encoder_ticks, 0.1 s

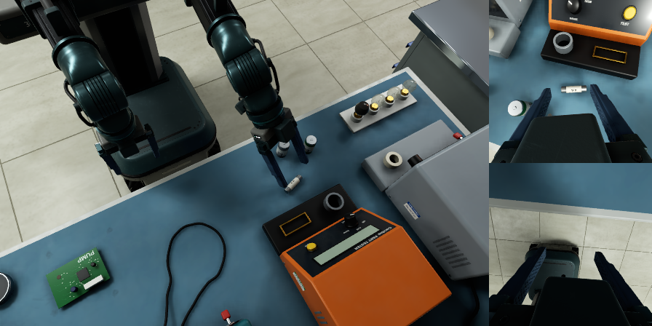R joints -5 33 86 0 -90 5, 568 -124 4, 0 0 -100, 0 -100 0, 80. L joints -6 73 109 -18 -58 31, 764 161 51, 56 20 -80, 34 -94 0, 64. Torso joints 574. Camera 954 -100 690, -36 25 -90, 48 87 5
1990,33,86,2048,1023,2106,80,1984,73,109,1846,1394,2399,64,574

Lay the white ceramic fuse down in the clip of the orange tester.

1990,33,87,2048,1023,2106,80,1986,80,116,1858,1369,2395,64,574
